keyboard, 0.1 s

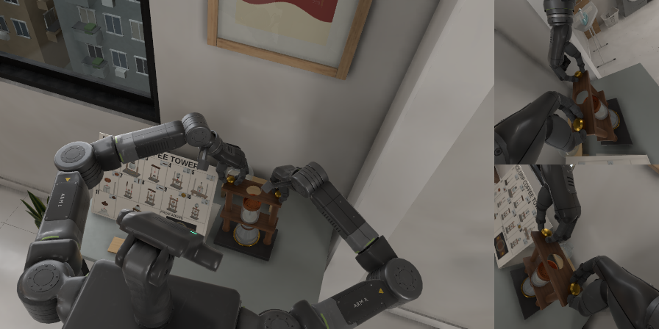R 183 993 728, 0 100 -1, -27 1 96, 19, tips 14 29 124, 24 63 125, 6 63 125, -9 40 59, -21 40 54. L 39 993 773, -1 100 0, -100 -1 -7, 19, tips 16 -29 124, 24 -63 125, 5 -63 124, -10 -40 60, -21 -39 54. Base. Camera 2037, 7 76 64, 100 -9 0

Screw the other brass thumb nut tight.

R> e10 x15 L> d1 e11 x15 little 0 0 -1
